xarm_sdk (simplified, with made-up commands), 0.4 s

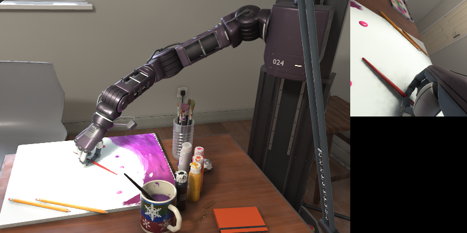R 617 -408 14, -2 -17 -99, 100 -9 0, 0, tips 15 28 90, 17 42 91, 6 38 53, -8 36 47, -18 35 43. Camera 1224 195 572, -79 -43 -43, -49 87 4
arm.set_servo_cartesian([616.6, -408.0, 14.1, -179.9, 9.9, 84.8])
arm.set_gripper_position(0)
arm.move_thumb(15.0, 27.8, 89.9)
arm.move_index(16.6, 41.6, 91.3)
arm.move_middle(5.6, 38.0, 53.1)
arm.move_ring(-8.1, 35.5, 47.2)
arm.move_little(-18.3, 35.0, 43.0)

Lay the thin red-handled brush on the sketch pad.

arm.set_servo_cartesian([617.0, -408.0, 9.7, -179.8, 10.0, 84.3])
arm.move_thumb(16.6, 39.6, 84.0)
arm.move_index(18.4, 30.2, 82.5)
arm.move_middle(5.6, 38.0, 53.0)
arm.move_ring(-8.2, 34.8, 47.8)
arm.move_little(-18.0, 35.0, 43.1)
